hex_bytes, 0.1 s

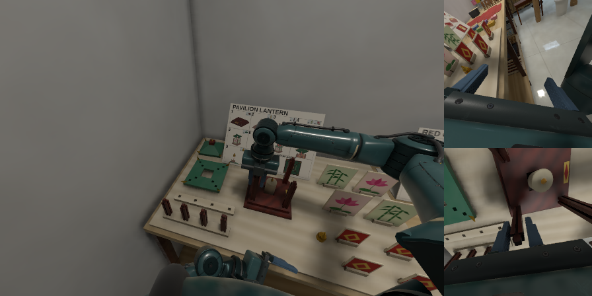R 121 448 378, 0 100 0, 96 0 -28, 29. L 153 532 93, 90 39 -21, -41 55 -73, 110. Base. Camera 591, 0 62 79, 100 0 0

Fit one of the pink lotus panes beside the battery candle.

8018007CF800800800BBD800800800800800800000800800800
